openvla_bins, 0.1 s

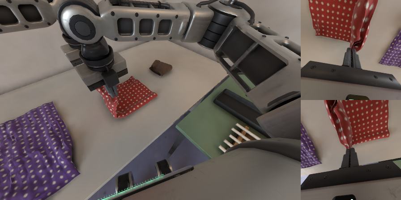R -126 -25 352, -5 54 84, 76 -52 38, 2. L -223 -111 424, -5 54 84, -76 52 -38, 3. Base. Head -17 52. Camera 1213, 0 -62 -78

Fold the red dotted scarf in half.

130 126 129 129 127 129 2 130 127 128 129 127 128 10 128 128 128 128 128
